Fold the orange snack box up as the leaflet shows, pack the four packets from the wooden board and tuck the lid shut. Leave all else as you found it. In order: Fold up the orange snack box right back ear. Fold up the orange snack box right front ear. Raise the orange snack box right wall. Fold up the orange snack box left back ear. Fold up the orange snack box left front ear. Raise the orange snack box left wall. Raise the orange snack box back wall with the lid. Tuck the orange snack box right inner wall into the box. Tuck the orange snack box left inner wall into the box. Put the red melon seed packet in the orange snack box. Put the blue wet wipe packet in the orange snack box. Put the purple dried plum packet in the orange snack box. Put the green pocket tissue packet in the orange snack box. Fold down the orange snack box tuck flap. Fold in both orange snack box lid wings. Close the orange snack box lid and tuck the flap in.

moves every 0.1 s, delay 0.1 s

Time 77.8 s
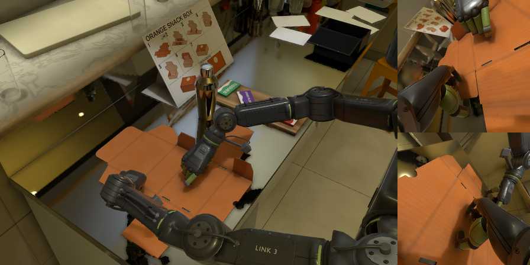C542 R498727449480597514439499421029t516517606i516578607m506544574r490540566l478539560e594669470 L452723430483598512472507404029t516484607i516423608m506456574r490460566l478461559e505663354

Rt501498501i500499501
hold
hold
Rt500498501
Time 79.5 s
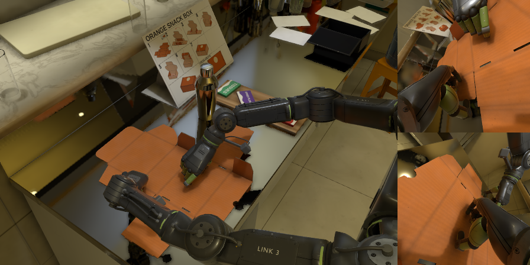C542 R498727448480597515439500421029t516516607i516577607m506544574r490540566l478539560e593669469 L453724431482598512473507404031t514486608i516423608m506456574r490460566l478461559e506664355

Ri499503502 L504503507t503497499
hold
Lt504496498
Rt500499501 Lt504495498
Ri499504502 Lt505495498
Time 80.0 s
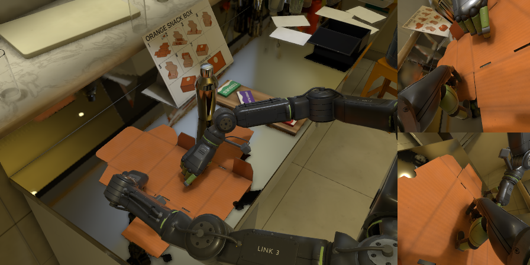C542 R498727448480597515439500421030t516515607i516577607m506544574r490540566l478539560e593669469 L453724431482598512473506404032t514486608i516423608m506456574r490460566l478461559e506664355

L499501502500500500500
L500499503t505495498
Ri499504502 L503497505501500499500t504496498
L505494506501500498500
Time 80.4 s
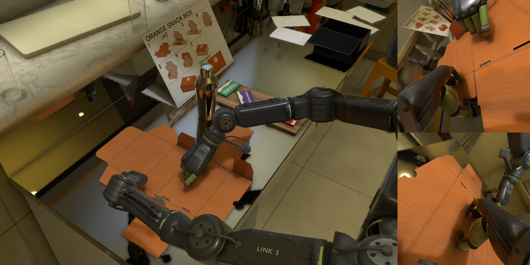C542 R498727449480597515439500421029t516516607i516577607m506544574r490540566l478539560e593669469 L452724430481598511473506404030t516484607i516423608m506456574r490460566l478461559e506664355

Ri499504502 L505491507t503497497
L505489508
L506489509
L506490510
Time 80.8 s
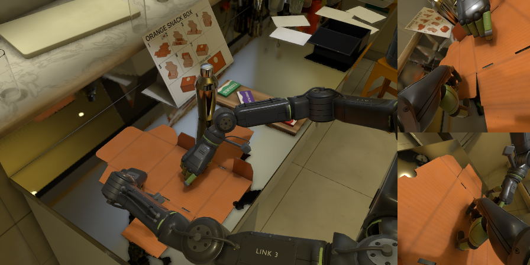C542 R498727449480597515439500421029t516516607i516577607m506544574r490540566l478539560e593669469 L453721431482598512473507404029t515483607i516423608m506456574r490460566l478461559e505663353

Ri499505502 L507490511
L508491512t504498498
L509491513t504499498
L509493513
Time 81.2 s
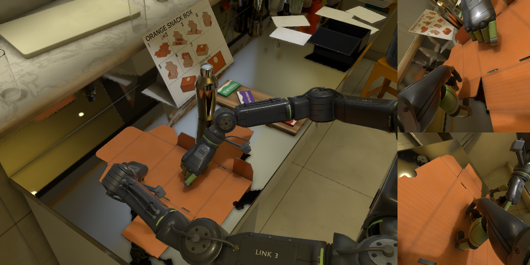C542 R498727449480597515439500421029t516516607i516577607m506544574r490540566l478539560e593669469 L454715432482598512473507404028t516482606i516423608m506456574r490460566l478461559e504661351

L509495514
Rt500498502 L509496514t504501499
L510497514
L509499513t503503500
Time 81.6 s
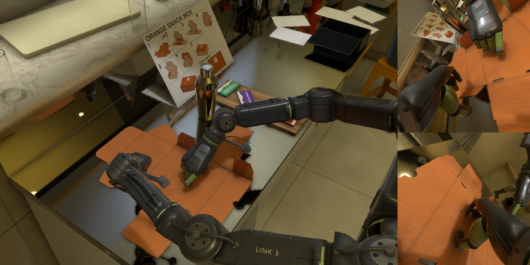C542 R498727449480597515439499421029t516516607i516578607m506544574r490540566l478539560e593669469 L457710436482598512473507404027t517481606i516423608m506456574r490460566l478461559e503660352

L509501512
L509502512t503504500
L508502512
Rt500497502 L507503512t502504500
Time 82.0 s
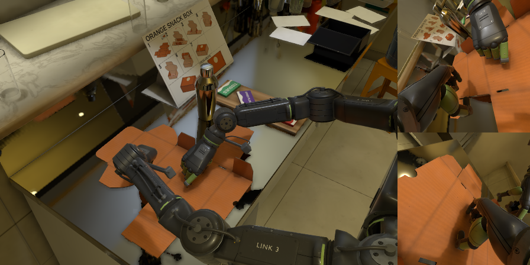C542 R498727449480597514439499421029t516517607i516578607m506544574r490540566l478539560e593669469 L461708442483598512472507404028t518482606i516423608m506456574r490460566l478461559e504659355

L507504512t501504500
L507505512
L507506512500499500500t500503500
L505510511501494499500
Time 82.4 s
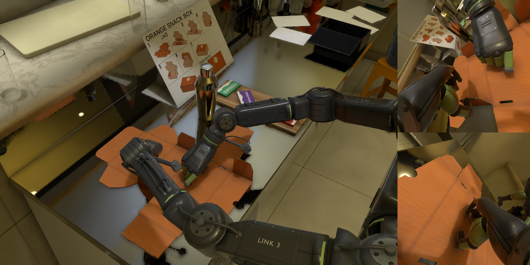C542 R498727449480597514439499421029t516517607i516578607m506544574r490540566l478539560e593669469 L465708447483598512473507404030t518484607i516423608m506456574r490460566l478461559e506659358

Rt500496502 L503514511502488498500
L501518510503485498500t500502499e500508496
R502521500 L500521508503484498500t499503500
Rt501496502 L500518508504485498500t499502499
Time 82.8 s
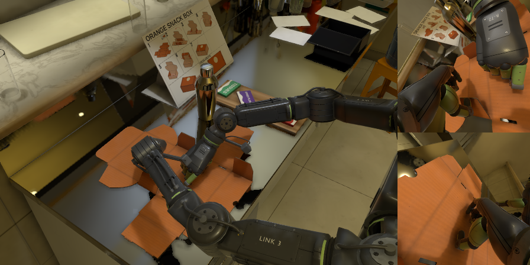C542 R498727449480597514439499421029t516516607i516578607m506544574r490540566l478539560e593669469 L467712452483598511487509401031t518485607i516423608m506456574r490460566l478461559e507661359

L501516509503486498500t499501499
Ri499503502 L500517507502488498500t499500499
L500517505502490499500
L499513503502493499500t499500499
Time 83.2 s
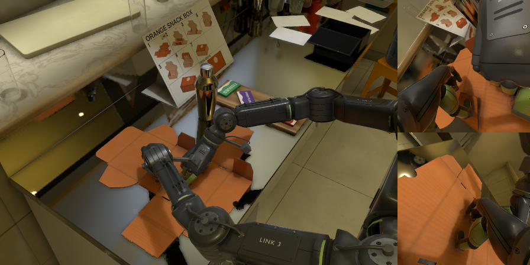C542 R498727449480597514439499421030t516516607i516578607m506544574r490540566l478539560e593669469 L467719455483598512509513401031t516485607i516423608m506456574r490460566l478461559e508664359

L499505502
L497487498499503501500
L495465494498509501500
L495453487498512501500
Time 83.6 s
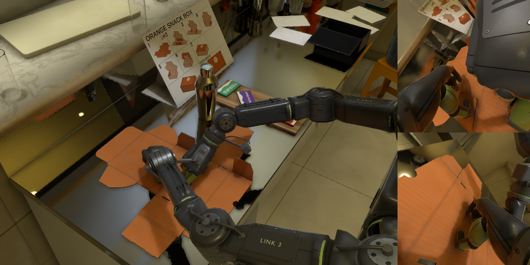C542 R498727449480597514439499421030t516516607i516578608m506544574r490540566l478539560e593669469 L467717455483598512511514402030t515484607i516423608m506456574r490460566l478461559e506662357

L497456479498513501500t501500500e484479476
L501472467498513501500
L506491455498512501500
L509505449497511501500
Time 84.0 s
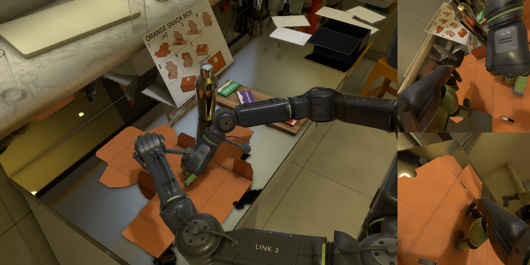C542 R498727449480597514439499421030t516516607i516578608m506544574r490540566l478539560e593669469 L467701446482598513494512401030t516484607i516423608m506456574r490460566l478461559e501657347

L512508448497511500500
L517510451498509500500
L523514455499507500500e501503450
L530517460499505499500
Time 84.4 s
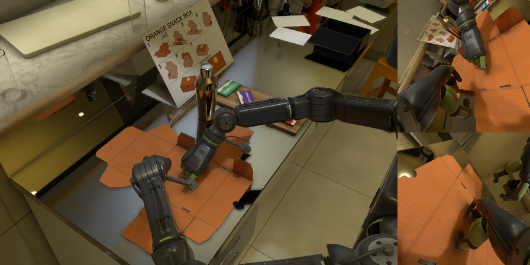C542 R498727448480597514439499421030t516516607i516578608m506544574r490540566l478539560e593669469 L474705421482597513478508403030t516484607i516423608m506456574r490460566l478461559e498660319

L535519464499503499500
L537520467499502499500
L536520468499502499500
L528520476
